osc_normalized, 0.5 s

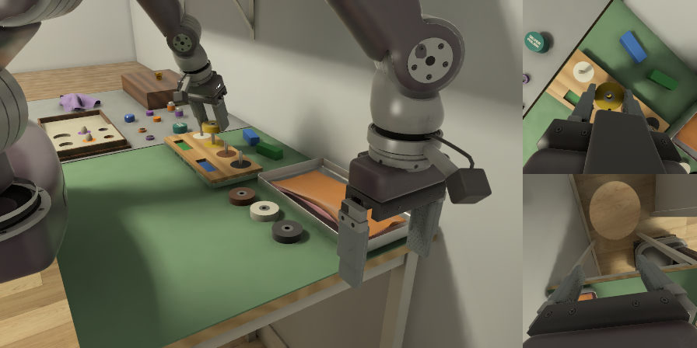R 436 -400 109, 1 1 -100, -100 1 -1, 94. L 511 225 79, 32 19 -93, 49 -87 -1, 51. Base. Camera 116 -667 398, 46 78 -43, 86 -51 -1

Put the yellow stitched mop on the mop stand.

[0.000, 0.000, 0.000, 0.000, 0.000, 0.000, -1.00, -0.002, 0.002, -0.179, 0.000, 0.000, 0.000, 0.13, 0.000, 0.000, 0.000]
